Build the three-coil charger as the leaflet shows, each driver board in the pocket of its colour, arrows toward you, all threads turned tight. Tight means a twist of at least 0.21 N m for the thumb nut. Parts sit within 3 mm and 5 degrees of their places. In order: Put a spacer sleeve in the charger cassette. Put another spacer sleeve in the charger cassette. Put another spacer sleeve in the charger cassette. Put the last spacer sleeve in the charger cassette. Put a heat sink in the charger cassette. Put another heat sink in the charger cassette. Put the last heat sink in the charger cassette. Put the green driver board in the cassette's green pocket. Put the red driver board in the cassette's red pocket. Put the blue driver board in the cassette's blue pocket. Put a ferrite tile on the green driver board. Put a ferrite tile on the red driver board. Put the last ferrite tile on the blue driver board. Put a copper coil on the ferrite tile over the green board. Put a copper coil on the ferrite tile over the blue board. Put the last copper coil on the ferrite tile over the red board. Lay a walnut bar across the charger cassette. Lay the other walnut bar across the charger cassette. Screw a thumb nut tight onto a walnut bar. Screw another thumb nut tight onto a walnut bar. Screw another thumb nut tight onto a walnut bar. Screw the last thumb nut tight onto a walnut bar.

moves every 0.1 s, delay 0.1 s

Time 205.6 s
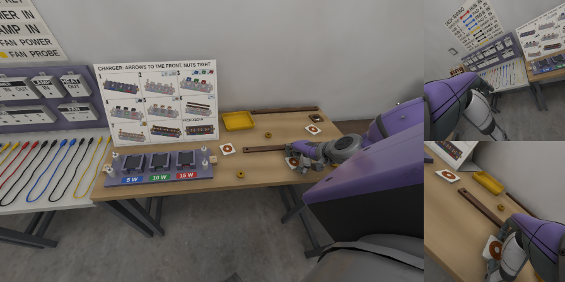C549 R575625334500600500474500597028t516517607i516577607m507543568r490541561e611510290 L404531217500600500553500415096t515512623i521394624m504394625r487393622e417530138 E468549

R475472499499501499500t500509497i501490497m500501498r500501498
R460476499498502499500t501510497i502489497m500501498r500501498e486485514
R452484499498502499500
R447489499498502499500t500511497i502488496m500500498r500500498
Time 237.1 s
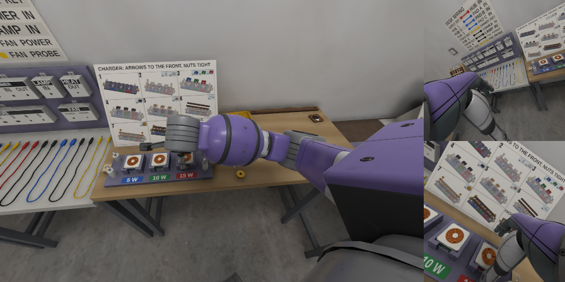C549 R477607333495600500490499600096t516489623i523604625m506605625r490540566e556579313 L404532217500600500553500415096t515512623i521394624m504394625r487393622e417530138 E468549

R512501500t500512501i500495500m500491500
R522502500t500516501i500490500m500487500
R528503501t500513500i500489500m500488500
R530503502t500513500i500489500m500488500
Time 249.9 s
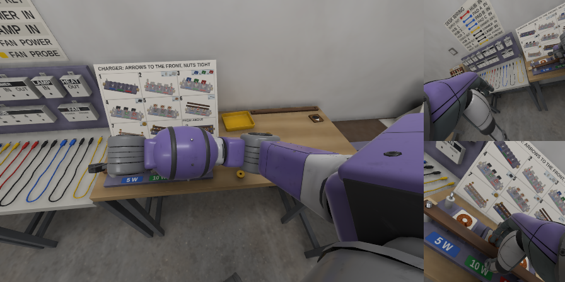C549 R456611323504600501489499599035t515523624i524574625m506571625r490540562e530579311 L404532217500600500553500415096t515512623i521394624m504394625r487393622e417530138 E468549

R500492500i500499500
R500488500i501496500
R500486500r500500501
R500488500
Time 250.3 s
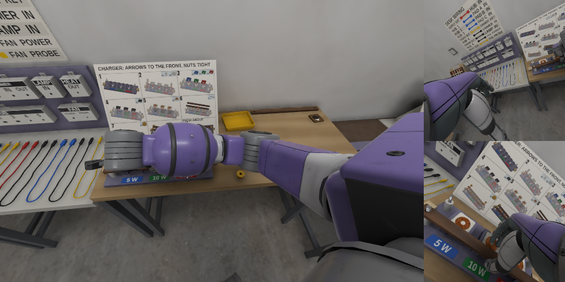C549 R456606323503600501489499599034t515522624i524572625m506571625r490540565e529578312 L404532217500600500553500415096t515512623i521394624m504394625r487393622e417530138 E468549

hold
hold
hold
Rt503502500i500503501
Rt526514498i501516501m500511503r500500505
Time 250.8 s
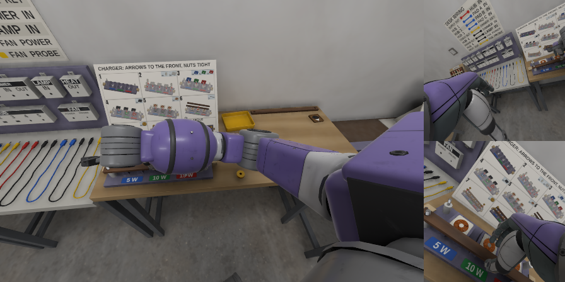C549 R456605323504600501489499599034t515523624i524572625m506571625r490540566e528577313 L404532217500600500553500415096t515512623i521394624m504394625r487393622e417530138 E468549

Rt547534487i502545493m500533503r499506529
Rt547552470i502559479m499564490r495544553
Rt522560458i501547476m498560482r490594532
Rt495550462i500527479m498543476r491590504
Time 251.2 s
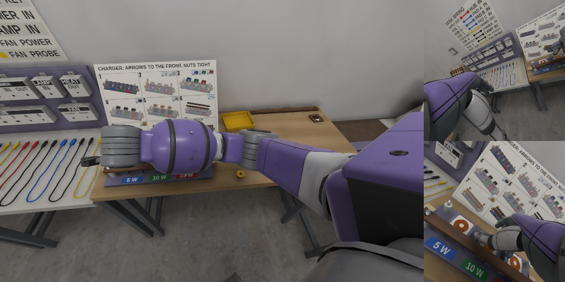C549 R456605323504600501489499599042t572575596i526631609m505632619r483585621e528577313 L404532217500600500553500415096t515512623i521394624m504394625r487393622e417530138 E468549

Ri500512489m499515488r500558478
Rt490509494i500502499m500508493r503511492
Rt498497506i501492508m500483512r503496503
Rt495489513i502480516m500427517r503451518
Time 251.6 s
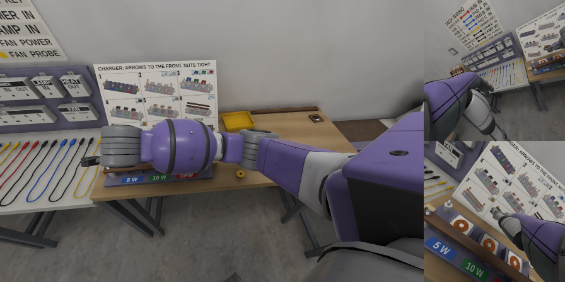C549 R456605323503600501489499599027t559601577i527639602m505646609r483636606e528577313 L404532217500600500553500415096t515512623i521394624m504394625r487393622e417530138 E468549

Rt486483516i503481514m501395482r506409493
Rt476482512i502480512m501419445r507413455
Rt480488506i500487507r504454442
Rt490494501i500492504r501491461
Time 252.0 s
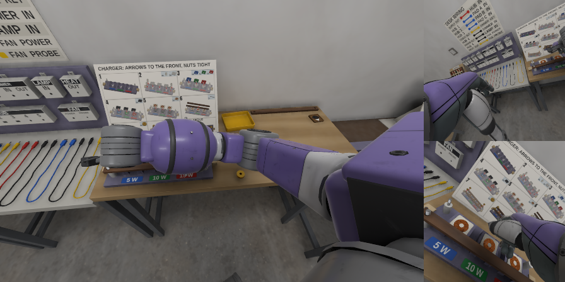C549 R456605323504600501489499599000t536582594i529614619m505540574r490537574e528577313 L404532217500600500553500415096t515512623i521394624m504394625r487393622e417530138 E468549

Rt498497500i500496502m500500493
Rt500497501m500501495r500500495
R506500503t500498501
R519501508501499500500
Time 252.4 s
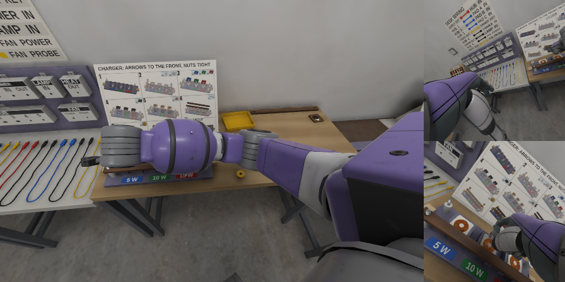C549 R457605323504600501489499599000t533578595i529610621m505541565r490537559e529577313 L404532217500600500553500415096t515512623i521394624m504394625r487393622e417530138 E468549

R532502513t499500500e536498508
R541503517501499501500e547496508
R546504519501498501500e554494505
R546504519e555491502
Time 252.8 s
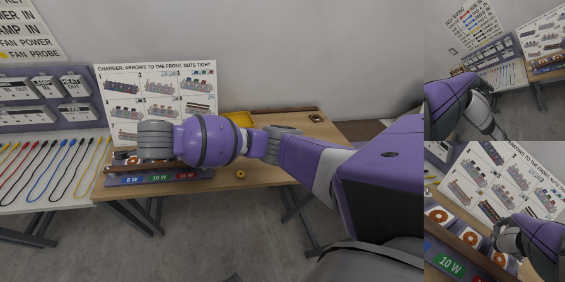C549 R474606330502600503487497599000t532578595i529610621m505541564r490537559e549576316 L404532217500600500553500415096t515512623i521394624m504394625r487393622e417530138 E468549

R546503520500498500500
R548503521501498500500
R546504520501498500500
R546504521501498500500
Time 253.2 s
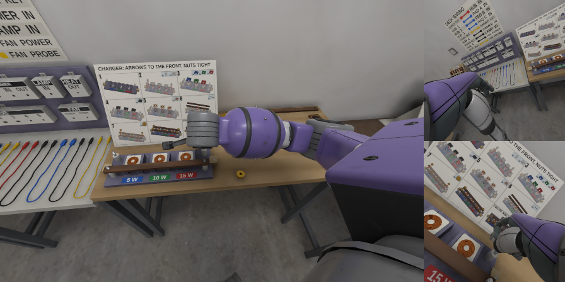C549 R494608339502600504484496599000t532578595i529610621m505541564r490537559e573570314 L404532217500600500553500415096t515512623i521394624m504394625r487393622e417530138 E468549

R547503522501499501500
R546503521501499501500e547465488
R546504522501498501500
R546504523
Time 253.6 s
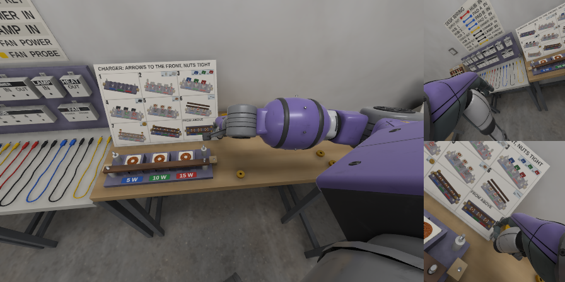C549 R515609349501600506481494598000t532578595i529610621m505541564r490537559e594555308 L404532217500600500553500415096t515512623i521394624m504394625r487393622e417530138 E468549

R546503523501499500500
R546503524501498500500
R544503524501498501500
R545503525501498501500
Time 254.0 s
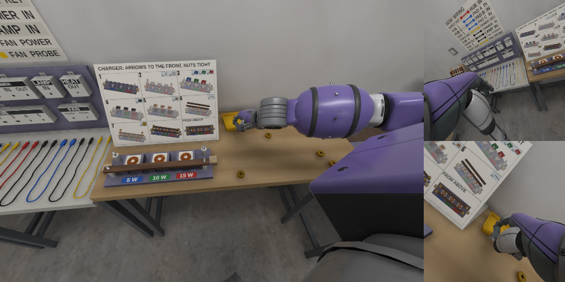C549 R535610360500600507479493598000t532578595i529610621m505541564r490537559e605539302 L404532217500600500553500415096t515512623i521394624m504394625r487393622e417530138 E468549

R543504525
R543504526501499501500
R543503527502498501500
R543503528
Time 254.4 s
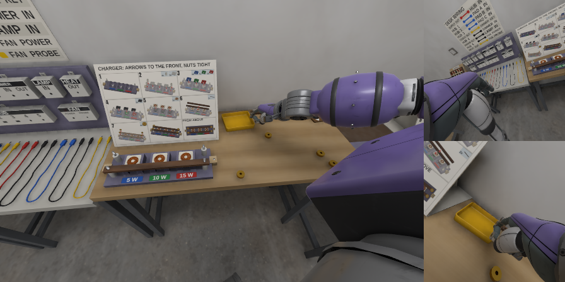C549 R554612371499600508476491597000t532578595i529610621m505541564r490537559e609529298 L404532217500600500553500415096t515512623i521394624m504394625r487393622e417530138 E468549

R542503529501499500500
R541504530501498500500
R540504530501498500500
R539504529501498500500
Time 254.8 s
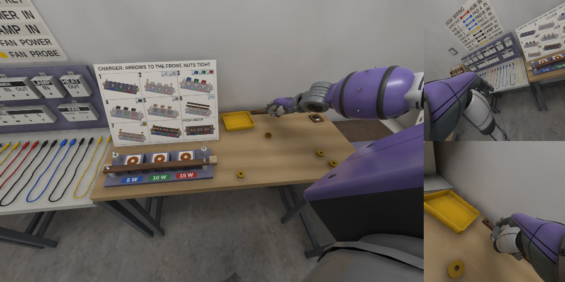C549 R573614385498600509474490596000t532578595i529610621m505541564r490537559e608530299 L404532217500600500553500415096t515512623i521394624m504394625r487393622e417530138 E468549

R537503527
R538504528501499500500
R536506527502498500500
R532509524502498500500
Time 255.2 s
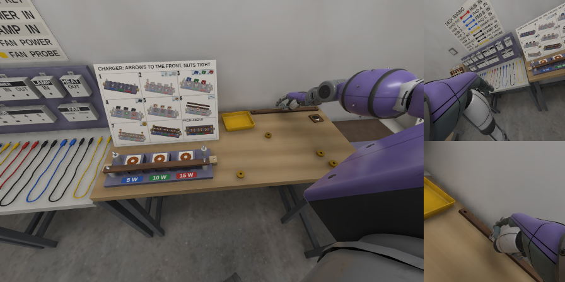C549 R589615397497599511472489595000t532578595i529610621m505541564r490537559e605541302 L404532217500600500553500415096t515512623i521394624m504394625r487393622e417530138 E468549

R525511518501499500500
R514508509e488515508
R505503503e496502504
hold
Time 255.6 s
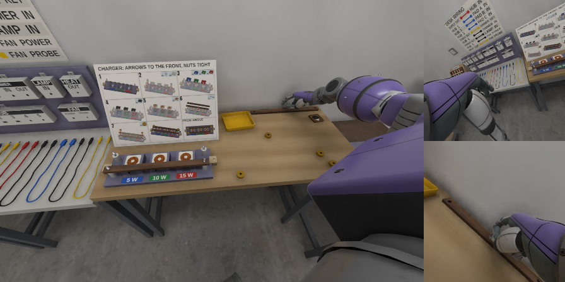C549 R596619402496599512471488595000t532578595i529610621m505541564r490537559e600549305 L404532217500600500553500415096t515512623i521394624m504394625r487393622e417530138 E468549

hold
R500505499
R500511499500499500500
R500512500
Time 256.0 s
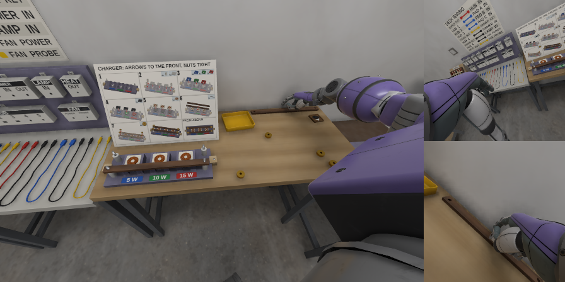C549 R596621402497599512471488595000t532578595i529610621m505541564r490537559e599550305 L404531217500600500553500415096t515512623i521394624m504394625r487393622e417530138 E468549

R500511500
R500508500
R501506499
R501503494
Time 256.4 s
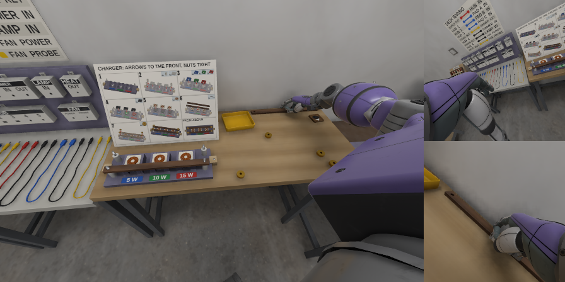C549 R596625401497599512470488595000t532578595i529610621m505541564r490537559e598553306 L404531217500600500553500415096t515512623i521394624m504394625r487393622e417530138 E468549

R501501488
R502500485
R501500485
R501500486
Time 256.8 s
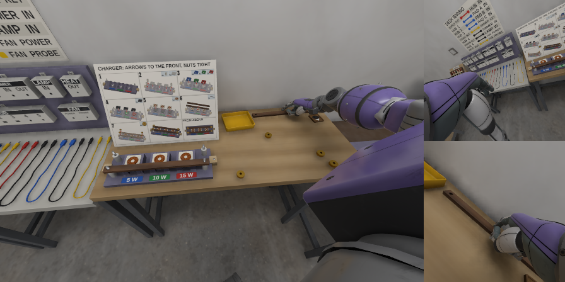C549 R597625396497599512470488595000t532578595i529611621m505541564r490537559e603548302 L404531217500600500553500415096t515512623i521394624m504394625r487393622e417530138 E468549

R501499487i499499500
R501497493
R500493499
R499487501
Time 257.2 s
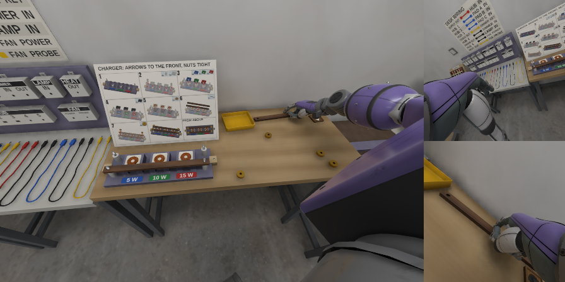C549 R597623392497599512470488595000t532578595i528610621m505541564r490537559e606543300 L404531217500600500553500415096t515512623i521394624m504394625r487393622e417530138 E468549

R500481501
R500475499
R500471498
R500481498
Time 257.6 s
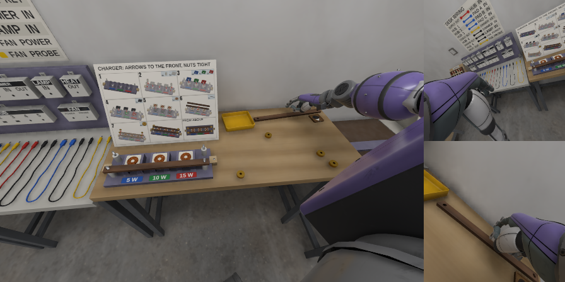C549 R597613392497599512470488595000t532578595i528610621m505541564r490537559e608533299 L404531217500600500553500415096t515512623i521394624m504394625r487393622e417530138 E468549

hold
hold
hold
R501490498
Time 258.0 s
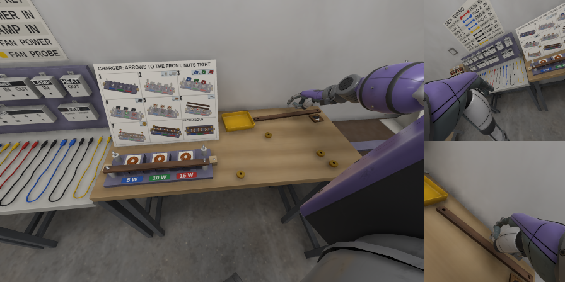C549 R597611392497599512470488595000t532578595i528610621m505541564r490537559e608532299 L404531217500600500553500415096t515512623i521394624m504394625r487393622e417530138 E468549

R501482494
R501484485
R501491478
R502496484
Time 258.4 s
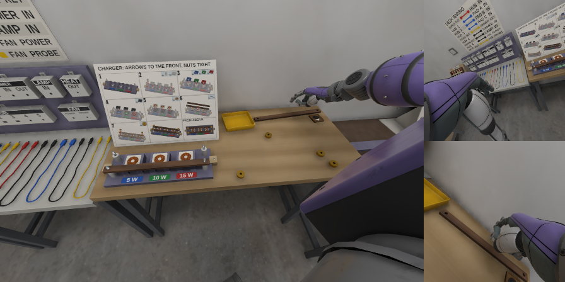C549 R597605386497599512470488595000t532578595i528610621m505541564r490537559e609520296 L404531217500600500553500415096t515512623i521394624m504394625r487393622e417530138 E468549

hold
hold
hold
hold
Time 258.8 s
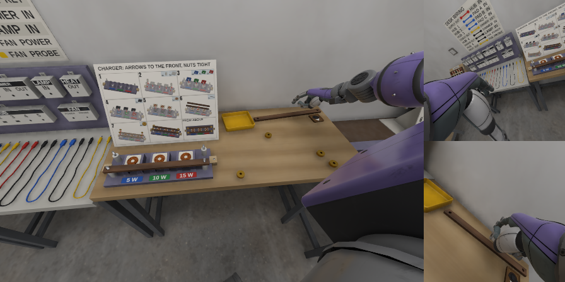C549 R598605385497599512470488595000t532578595i528610621m505541564r490537559e610519296 L404531217500600500553500415096t515512623i521394624m504394625r487393622e417530138 E468549

Rt500493508i500500501m500499504
Rt497472523i498498502m500498521r500501501
Rt490439531i496497503m500526552r500502504
Rt487425520i496496502m500559554r500501504
Rt486440505m501558534r500501505
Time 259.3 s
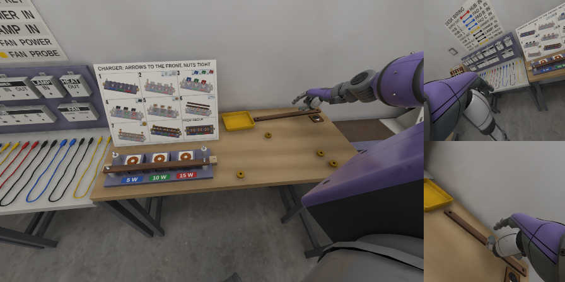C549 R598605385497599512470488595027t527537624i525608623m505550606r490539561e610519296 L404531217500600500553500415096t515512623i521394624m504394625r487393622e417530138 E468549

Rt491466496r500502504
Rt495485497m501518500
Rr500501501
hold
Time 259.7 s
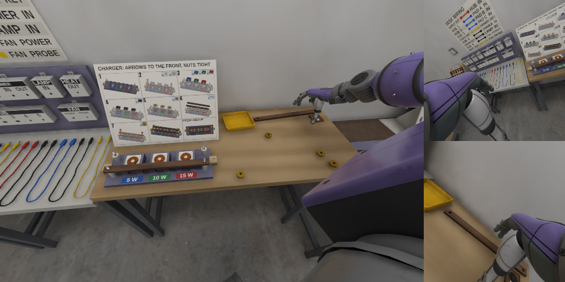C549 R598605385497599512470488595096t515489623i524606624m506603626r490540566e610519296 L404531217500600500553500415096t515512623i521394624m504394625r487393622e417530138 E468549

hold
hold
R499501502t500505501i500497501m500499499e501505500
R498503505499501500500t500511501i500489501m500494499e500508502
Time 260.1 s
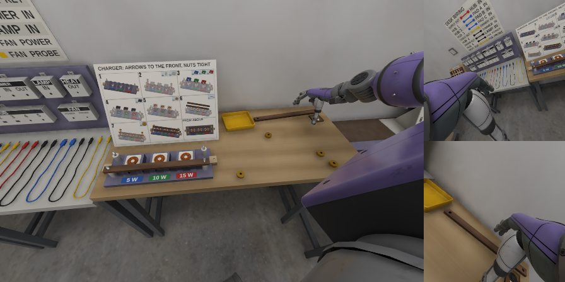C549 R598605385497599512470488595096t515489623i524605624m506606625r490540566e610520296 L404531217500600500553500415096t515512623i521394624m504394625r487393622e417530138 E468549

R498504507t500516501i500484501m500488500
R498505506499501500500t500513500i500487500m500487500
R498504506499501500500t500512500i500488500m500487500
R498503506499501499500t500513500i500487500m500488500
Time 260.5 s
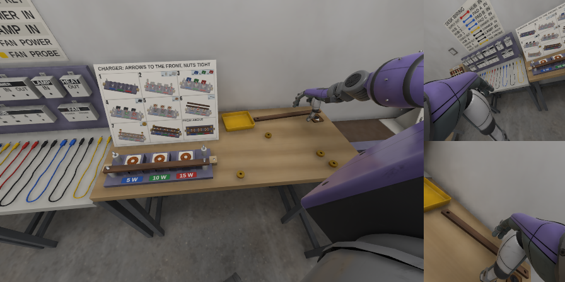C549 R596607388497599510472490595068t515506624i524587625m506591625r490540566e609524298 L404532217500600500553500415096t515512623i521394624m504394625r487393622e417530138 E468549

R498503507499501499500t500514500i500487500m500488500
R498504506498501500500t500512500i500489500m500488500
R498504506t500503500i500495500m500488500
R498504506499501500500t500502500i500497500m500495500
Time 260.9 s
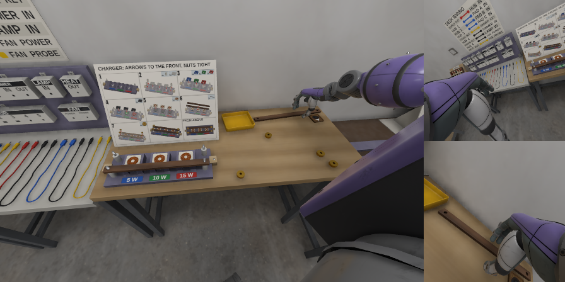C549 R596609390498600508473492596039t515520624i524573625m506575625r490540566e608528299 L404532217500600500553500415096t515512623i521394624m504394625r487393622e417530138 E468549

R498503507t500499500i499500500
R498504506499501500500t500506499i500496499m500499499r500500499
R498504506499501500500t500501500i500499500m500498500r500499500
R498503507499501499500t500505499i500498500m500497500r500500499
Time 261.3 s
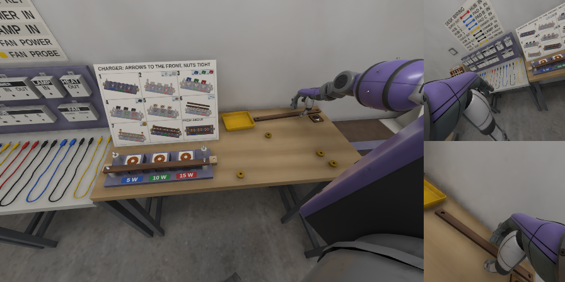C549 R595611393498600506475494597034t515523624i524570625m506573625r490540566e607534300 L404532217500600500553500415096t515512623i521394624m504394625r487393622e417530138 E468549

R498503507499501499500t501512498i499494500m500494499r500500498
R498504507499502500500t500501500i500499500m500499500r500500501
R498504506t500496501i500503500m500501501e496518501
R498504506499501499500m500503501e495517501
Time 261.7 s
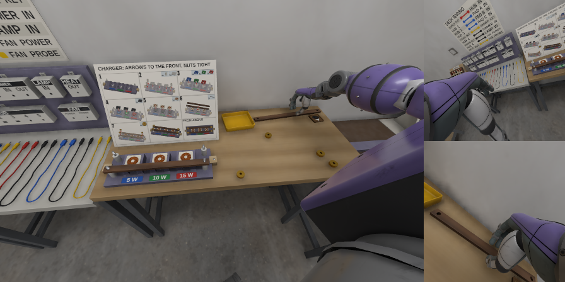C549 R594612396498600504477495597029t515526624i523569625m506570625r490540566e606542301 L404532217500600500553500415096t515512623i521394624m504394625r487393622e417530138 E468549

R499505506e493513505
R498503507499501500500e492512506
R498503506499501500500
R498504506499501499500t500499500
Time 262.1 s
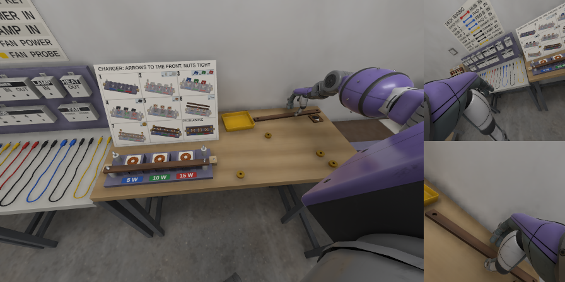C549 R593614399499600502478497597034t515523624i523572625m506572625r490540566e602548303 L404532218500600500553500415096t515512623i521394624m504394625r487393622e417530138 E468549

R498504506499501499500
R498504506499501500500
R498504507499501500500
R498504506498501499500
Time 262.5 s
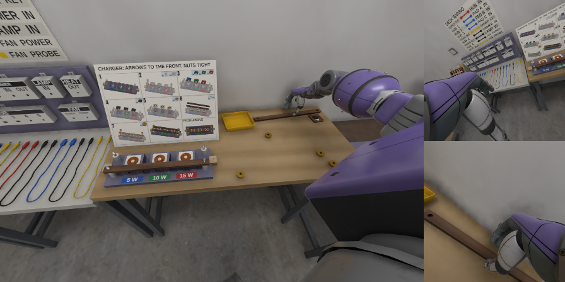C549 R592616401499600501479499598034t515522624i523572625m506572625r490540566e598552306 L404532217500600500553500415096t515512623i521394624m504394625r487393622e417530138 E468549

hold
R500500501500500500500
hold
hold
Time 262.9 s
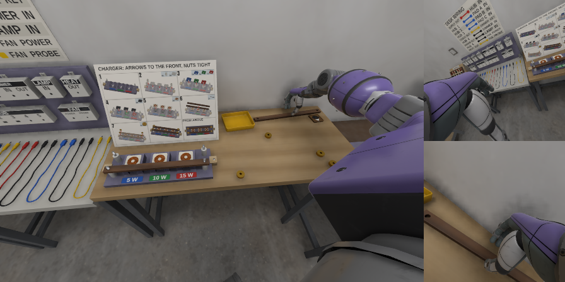C549 R592616402500600500480500598034t515522624i523572625m506572625r490540566e597553307 L404532217500600500553500415096t515512623i521394624m504394625r487393622e417530138 E468549

R500505500
R500509501
R499511501
R499511500t500503500i500498500m500497500
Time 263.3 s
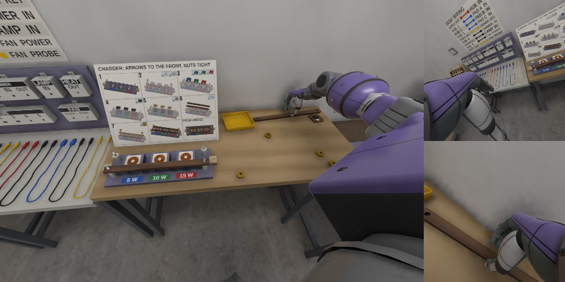C549 R592619402500600500480500598034t515522624i523572625m506572625r490540566e595555308 L404532217500600500553500415096t515512623i521394624m504394625r487393622e417530138 E468549

R500509500t500505500i500496500m500495500
R500506500m500495500
R500502500501501500500t500504500i500496500m500495500
Rt500504500i500496500m500495500
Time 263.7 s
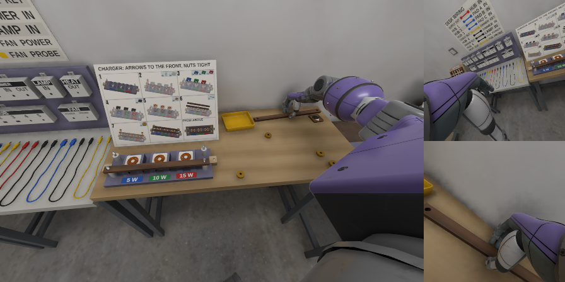C549 R592622402500600500480500598025t515527624i523567625m506566625r490540566e594556308 L404532217500600500553500415096t515512623i521394624m504394625r487393622e417530138 E468549

R501500500t500504500i500496500m500495500
Rt500504500i500496500m500495500
Rt500499500i500496500m500500499
Ri500496500
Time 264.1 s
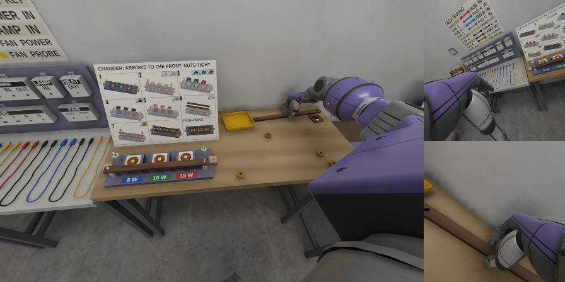C549 R592622403500600501480499598020t515528625i523563625m506563626r490540566e594556308 L404532217500600500553500415096t515512623i521394624m504394625r487393622e417530138 E468549

Rt500508498i500499499m500496498r500500499
Rt501519495i499495498m499491497r500500497
R499499499t502527491i499491497m499487496
R498489498t503526490i498489496m499486494r500500497
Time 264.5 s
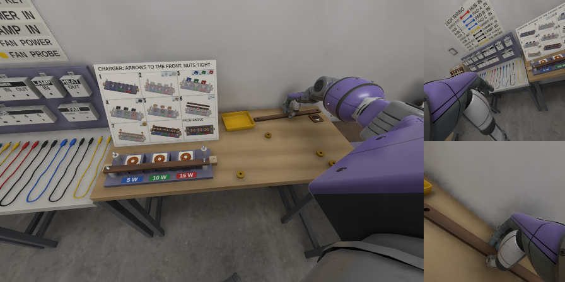C549 R592622402500600500481500598017t515531624i523563625m506562625r490540564e595556307 L404532217500600500553500415096t515512623i521394624m504394625r487393622e417530138 E468549

R495478494r500500497
R486474483t502524491i498488496r500500497
R475478471500501500500r500500497
R467485463r500501497
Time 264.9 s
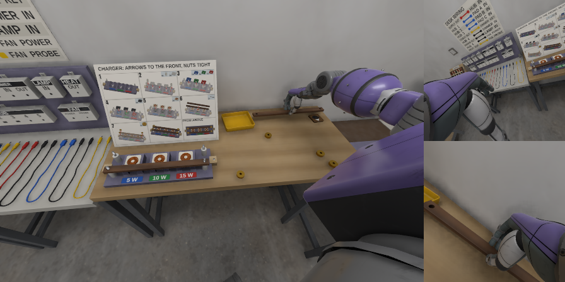C549 R586612395501600501481499598016t516531624i523563625m506562625r490540560e605543301 L404532217500600500553500415096t515512623i521394624m504394625r487393622e417530138 E468549

R463492460
R462496462499501501500r500501498
R461496464e502472495
R460496467499501501500i499488496r500501498
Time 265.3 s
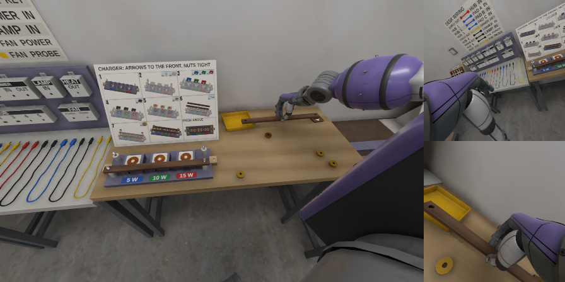C549 R570610378501600501482499598016t516531624i523563625m506562625r490541558e608524299 L404532217500600500553500415096t515512623i521394624m504394625r487393622e417530138 E468549

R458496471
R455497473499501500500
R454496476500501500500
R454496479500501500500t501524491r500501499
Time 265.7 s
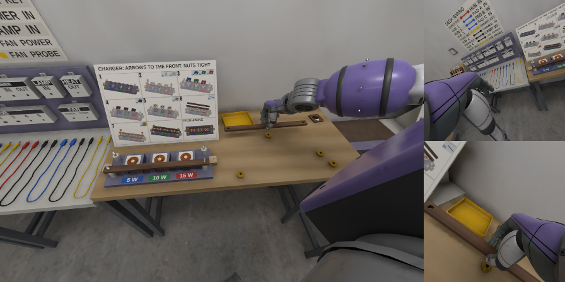C549 R550608366500600501484499599016t516531624i523563625m506562625r490542556e608528299 L404532218500600500553500415096t515512623i521394624m504394625r487393622e417530138 E468549

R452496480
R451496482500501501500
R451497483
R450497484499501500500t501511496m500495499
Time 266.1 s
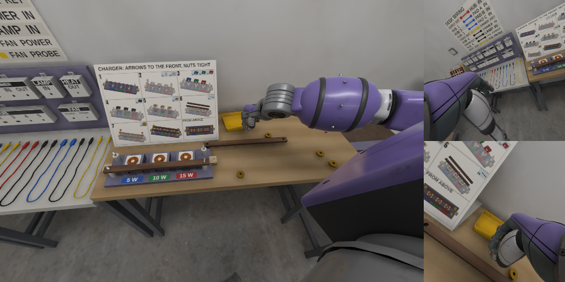C549 R529606358500600501485499599000t516546619i523555623m506552621r490543555e602550303 L404532217500600500553500415096t515512623i521394624m504394625r487393622e417530138 E468549

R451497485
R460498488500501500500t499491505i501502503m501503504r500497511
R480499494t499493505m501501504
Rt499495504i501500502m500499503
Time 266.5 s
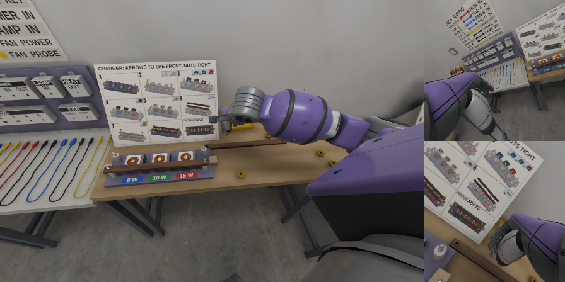C549 R513605353500600501487499599000t516541623i523557625m506554625r490540564e589565307 L404532217500600500553500415096t515512623i521394624m504394625r487393622e417530138 E468549

Rt499502501i500495500m500497500
R502501500t500495500i500502500m500506500
R508504501t500489500i500509500m500512500
R514507502500501500500t500483500i500515500m500517500
